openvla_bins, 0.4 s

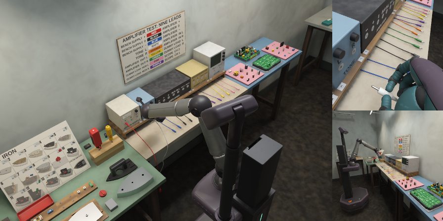R -73 57 1770, -26 54 80, 74 -43 52, 0, tips 18 35 106, 19 55 108, 7 44 64, -10 42 58, -22 41 52. Base. Camera 2113, -6 -76 -65

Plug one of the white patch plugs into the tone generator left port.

129 124 141 128 129 129 2 128 127 129 127 130 129 128 127 129 128 129 128 128 128 128 128 128 128
